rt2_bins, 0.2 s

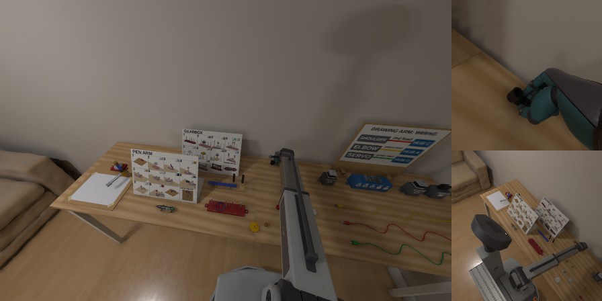R 864 -71 19, 0 0 -100, 100 -3 0, 15, tips 15 32 121, 24 62 123, 7 62 123, -8 30 72, -17 30 63. Base. Camera 36 184 872, 72 12 -68, 16 -99 0

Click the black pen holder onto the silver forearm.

0 128 128 128 128 128 128 253 128 128 128 128 128 128 128 128 128 128 127 126 128 128 127 128 128 128
